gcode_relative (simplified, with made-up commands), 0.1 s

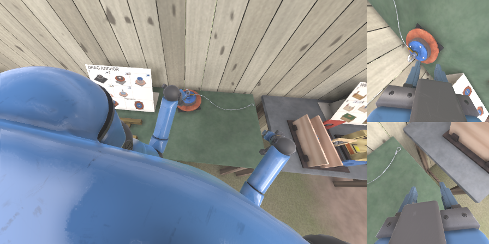R 566 -294 156, 64 -10 -76, -15 -99 0, 59. L 503 271 210, 50 8 -86, -78 47 -41, 38. Base. Camera 89 31 831, 41 22 -88, 47 -88 0

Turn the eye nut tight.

T2 G91 G1 X-0.4 Y0.0 Z0.6
